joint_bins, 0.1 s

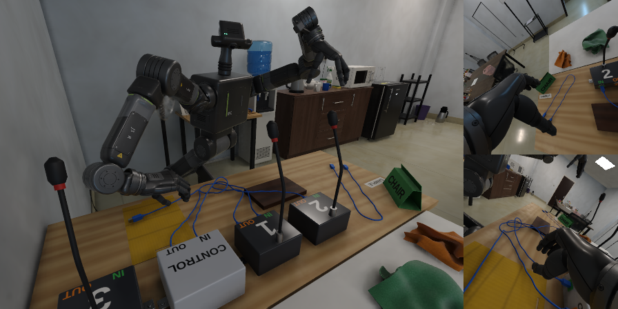R joints -39 128 -51 72 39 101 29, 258 -548 872, -2 39 -92, 37 86 35, 29, tips 15 25 124, 21 68 125, 4 69 125, -12 69 121, -28 71 109. L joints 116 7 -62 81 67 -111 65, 504 -25 1174, 0 0 -100, -100 0 0, 96, tips 15 12 123, 21 -106 124, 4 -106 125, -13 -107 122, -28 -104 102. Torso joints 216. Base. Camera 733 -921 1269, -53 74 -40, 81 58 0

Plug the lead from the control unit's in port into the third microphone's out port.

126 129 131 126 118 129 120 76 128 128 128 128 128 128 128 128 128 128 128 128 128 128 128 128 128 128 128 128 128 128 255 128 128 128 128 128 128 128 128 128 128 128 128 128 128 128 128 128 128 128
